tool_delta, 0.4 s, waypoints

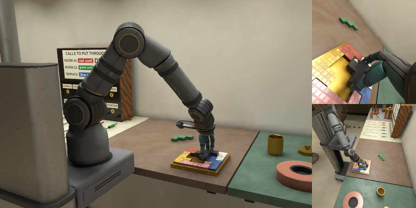R 173 403 997, -1 100 1, 47 -1 88, 72, tips 13 -2 105, 20 83 106, 5 82 105. Base. Camera 1302, -1 21 98, 100 3 0

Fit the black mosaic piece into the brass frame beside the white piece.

R500500505500500500485t500521501i500492501m500489500 B500500500
